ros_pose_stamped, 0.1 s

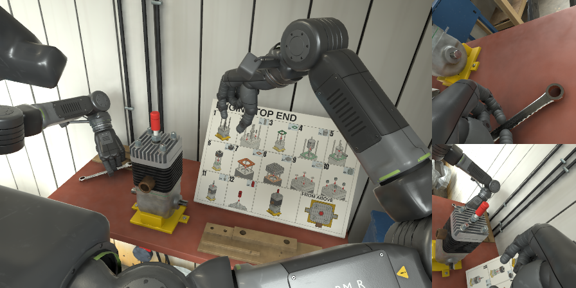R 436 -206 352, 10 14 -98, 56 81 18, 20, tips 16 22 124, 15 71 125, 6 43 74, -10 40 66, -22 39 59. L 592 210 5, 6 -6 -100, 70 71 0, 2, tips 18 -34 106, 19 -57 108, 6 -45 63, -10 -43 56, -22 -42 51. Base. Camera -108 -326 633, 82 23 -52, 30 -95 5
right_pose: {position: {x: 0.4361, y: -0.2062, z: 0.3524}, orientation: {x: 0.298, y: 0.951, z: 0.084, w: 0.027}}
right_gripper: {position: 0.0198}
right_thumb: {thumb_x: 0.0155, thumb_y: 0.0223, thumb_z: 0.1239}
right_index: {index_x: 0.0154, index_y: 0.0711, index_z: 0.1253}
right_middle: {middle_x: 0.0061, middle_y: 0.0433, middle_z: 0.0743}
right_ring: {ring_x: -0.0102, ring_y: 0.0400, ring_z: 0.0660}
right_little: {little_x: -0.0217, little_y: 0.0394, little_z: 0.0595}
left_pose: {position: {x: 0.5915, y: 0.2098, z: 0.0047}, orientation: {x: 0.379, y: 0.924, z: -0.017, w: 0.040}}
left_gripper: {position: 0.0019}
left_thumb: {thumb_x: 0.0181, thumb_y: -0.0340, thumb_z: 0.1064}
left_index: {index_x: 0.0186, index_y: -0.0572, index_z: 0.1075}
left_middle: {middle_x: 0.0061, middle_y: -0.0446, middle_z: 0.0632}
left_ring: {ring_x: -0.0101, ring_y: -0.0433, ring_z: 0.0561}
left_little: {little_x: -0.0222, little_y: -0.0415, little_z: 0.0511}
base: {forward: 0.0000, left: 0.0000, turn_left: 0.000}

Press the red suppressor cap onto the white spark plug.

right_pose: {position: {x: 0.4358, y: -0.2062, z: 0.3525}, orientation: {x: 0.298, y: 0.951, z: 0.084, w: 0.028}}
right_gripper: {position: 0.0201}
right_thumb: {thumb_x: 0.0156, thumb_y: 0.0219, thumb_z: 0.1239}
right_index: {index_x: 0.0153, index_y: 0.0711, index_z: 0.1251}
right_middle: {middle_x: 0.0060, middle_y: 0.0434, middle_z: 0.0745}
right_ring: {ring_x: -0.0102, ring_y: 0.0400, ring_z: 0.0658}
right_little: {little_x: -0.0211, little_y: 0.0395, little_z: 0.0586}
left_pose: {position: {x: 0.5919, y: 0.2092, z: -0.0007}, orientation: {x: 0.379, y: 0.925, z: -0.016, w: 0.040}}
left_gripper: {position: 0.0000}
left_thumb: {thumb_x: 0.0187, thumb_y: -0.0380, thumb_z: 0.1039}
left_index: {index_x: 0.0194, index_y: -0.0530, index_z: 0.1055}
left_middle: {middle_x: 0.0061, middle_y: -0.0446, middle_z: 0.0640}
left_ring: {ring_x: -0.0103, ring_y: -0.0427, ring_z: 0.0565}
left_little: {little_x: -0.0219, little_y: -0.0415, little_z: 0.0510}
base: {forward: 0.0000, left: 0.0002, turn_left: 0.001}
